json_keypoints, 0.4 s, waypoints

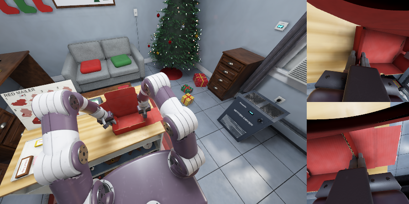R 474 -126 841, 7 0 -100, 0 -100 0, 6. L 476 120 859, 5 -23 -97, -3 -97 22, 18. Base. Head -21 49. Camera 13 -28 1546, 61 -23 -76, -36 -93 0
{"right": {"points": [466.4, -126.2, 960.6, 474.2, -113.2, 840.8, 474.3, -139.4, 840.9]}, "left": {"points": [470.0, 147.0, 975.7, 475.1, 101.1, 863.3, 476.3, 138.6, 854.7]}, "base": [0.0, 0.0, 0.000], "head": [-0.365, 0.862]}

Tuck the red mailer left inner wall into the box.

{"right": {"points": [465.7, -125.1, 952.1, 472.6, -112.0, 832.3, 472.6, -138.7, 832.3]}, "left": {"points": [463.1, 182.6, 964.7, 476.9, 103.1, 873.3, 478.0, 139.5, 851.6]}, "base": [0.0, 0.1, 0.001]}
